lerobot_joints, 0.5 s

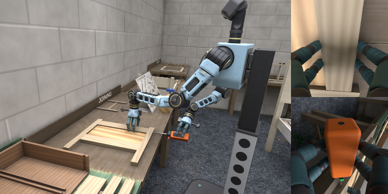R joints 6 11 -67 84 53 -34 -65, 237 178 792, -3 81 -58, -20 56 80, 34, tips 18 -23 129, 19 27 131, -19 28 131, -19 -23 129. L joints 27 12 -11 64 12 -90 113, 516 289 804, -2 7 -100, 32 -95 -7, 52, tips 19 33 130, 19 -36 131, -19 -36 131, -19 33 131. Torso joints 796. Base. Camera -151 1181 1376, 52 -80 -31, -83 -56 4
{"right_j1.pos": 6.4, "right_j2.pos": 10.7, "right_j3.pos": -66.6, "right_j4.pos": 84.4, "right_j5.pos": 53.2, "right_j6.pos": -33.6, "right_j7.pos": -64.9, "right_grip.pos": 31, "right_thumb_x.pos": 18.4, "right_thumb_y.pos": -23.3, "right_thumb_z.pos": 128.8, "right_index_x.pos": 18.6, "right_index_y.pos": 27.0, "right_index_z.pos": 131.5, "right_middle_x.pos": -18.6, "right_middle_y.pos": 27.8, "right_middle_z.pos": 131.4, "right_ring_x.pos": -18.6, "right_ring_y.pos": -22.6, "right_ring_z.pos": 129.2, "left_j1.pos": 27.0, "left_j2.pos": 12.2, "left_j3.pos": -11.1, "left_j4.pos": 63.8, "left_j5.pos": 11.9, "left_j6.pos": -90.4, "left_j7.pos": 112.9, "left_grip.pos": 47, "left_thumb_x.pos": 18.8, "left_thumb_y.pos": 32.8, "left_thumb_z.pos": 130.0, "left_index_x.pos": 18.6, "left_index_y.pos": -35.9, "left_index_z.pos": 130.8, "left_middle_x.pos": -18.6, "left_middle_y.pos": -35.8, "left_middle_z.pos": 130.8, "left_ring_x.pos": -18.6, "left_ring_y.pos": 33.0, "left_ring_z.pos": 130.8, "t1.pos": 796.5, "forward.pos": 0.0, "left.pos": 0.0, "turn_left.pos": 0.0}

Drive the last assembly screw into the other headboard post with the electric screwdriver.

{"right_j1.pos": 7.3, "right_j2.pos": 10.4, "right_j3.pos": -66.5, "right_j4.pos": 83.2, "right_j5.pos": 57.1, "right_j6.pos": -32.6, "right_j7.pos": -67.3, "right_grip.pos": 17, "right_thumb_x.pos": 18.4, "right_thumb_y.pos": 15.0, "right_thumb_z.pos": 106.2, "right_index_x.pos": 19.6, "right_index_y.pos": -29.0, "right_index_z.pos": 85.5, "right_middle_x.pos": -17.6, "right_middle_y.pos": -29.3, "right_middle_z.pos": 85.3, "right_ring_x.pos": -17.6, "right_ring_y.pos": 28.0, "right_ring_z.pos": 89.3, "left_j1.pos": 25.5, "left_j2.pos": 12.4, "left_j3.pos": -10.1, "left_j4.pos": 64.8, "left_j5.pos": 13.4, "left_j6.pos": -89.6, "left_j7.pos": 112.2, "left_grip.pos": 34, "left_thumb_x.pos": 18.6, "left_thumb_y.pos": -10.3, "left_thumb_z.pos": 110.0, "left_index_x.pos": 18.6, "left_index_y.pos": 25.0, "left_index_z.pos": 89.8, "left_middle_x.pos": -18.6, "left_middle_y.pos": 25.0, "left_middle_z.pos": 90.9, "left_ring_x.pos": -18.6, "left_ring_y.pos": -25.6, "left_ring_z.pos": 89.9, "t1.pos": 796.3, "forward.pos": 0.0, "left.pos": 0.0, "turn_left.pos": 0.0}
